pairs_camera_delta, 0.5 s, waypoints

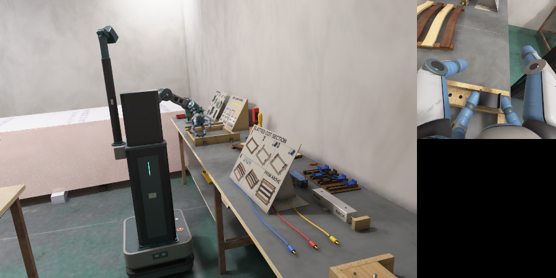R -45 -59 2179, 27 74 -62, -84 50 22, 93, tips 0 -62 157, 93 0 158, 0 50 158, -33 0 159. Base. Camera 597, -7 -97 -25

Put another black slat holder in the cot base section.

position x=+1 y=+18 z=+5 rotation rx=-0.6 ry=-0.1 rz=-0.4 grip=-15 index index_x=+0 index_y=+0 index_z=+0 middle middle_x=+0 middle_y=-19 middle_z=-4 ring ring_x=+12 ring_y=+0 ring_z=-4 | base forward=+0 left=+0 turn_left=+0.0
